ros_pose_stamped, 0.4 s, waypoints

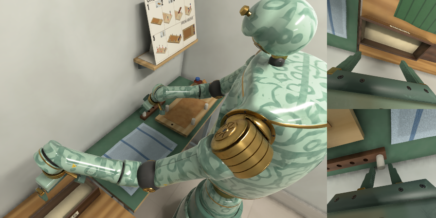R 564 -172 65, 52 -4 -85, 9 100 0, 37. L 530 418 180, 26 -1 -97, 0 100 -1, 110. Base. Camera 67 578 882, 33 -67 -67, -87 -49 6
right_pose: {position: {x: 0.5639, y: -0.1721, z: 0.0649}, orientation: {x: 0.042, y: 0.962, z: -0.011, w: 0.270}}
right_gripper: {position: 0.0369}
left_pose: {position: {x: 0.5299, y: 0.4185, z: 0.1797}, orientation: {x: 0.000, y: 0.992, z: -0.003, w: 0.129}}
left_gripper: {position: 0.1100}
base: {forward: 0.0000, left: 0.0000, turn_left: 0.000}

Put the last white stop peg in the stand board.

right_pose: {position: {x: 0.5633, y: -0.1720, z: 0.0503}, orientation: {x: 0.042, y: 0.962, z: -0.010, w: 0.271}}
left_pose: {position: {x: 0.5299, y: 0.4185, z: 0.1795}, orientation: {x: 0.000, y: 0.992, z: -0.003, w: 0.129}}
